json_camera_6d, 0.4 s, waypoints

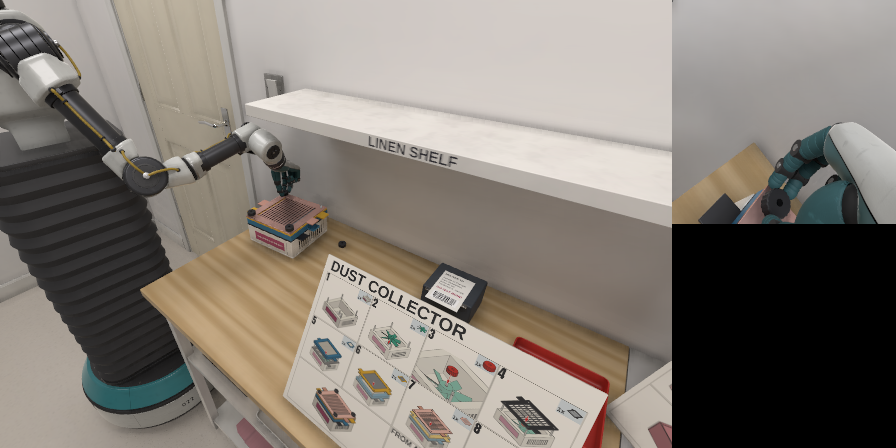R -176 -113 1138, 2 84 54, 32 -52 79, 20, tips 15 30 124, 24 65 125, 6 65 125, -9 41 66, -21 39 60. Base. Camera 647, -1 -83 -55
{"arm": {"position": [-0.176, -0.113, 1.138], "rotation": [-0.948, -0.160, 0.274, 0.317, -0.519, 0.794], "gripper": 0.020, "thumb": [0.015, 0.030, 0.124], "index": [0.024, 0.065, 0.125], "middle": [0.006, 0.065, 0.125], "ring": [-0.009, 0.041, 0.066], "little": [-0.021, 0.039, 0.060]}, "base": [0.000, 0.000, 0.000]}

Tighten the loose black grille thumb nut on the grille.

{"arm": {"position": [-0.177, -0.113, 1.138], "rotation": [-0.690, -0.390, 0.609, 0.724, -0.384, 0.574], "gripper": 0.001, "thumb": [0.017, 0.054, 0.115], "index": [0.022, 0.054, 0.121], "middle": [0.005, 0.054, 0.120], "ring": [-0.010, 0.041, 0.062], "little": [-0.020, 0.039, 0.056]}, "base": [0.000, 0.000, 0.000]}
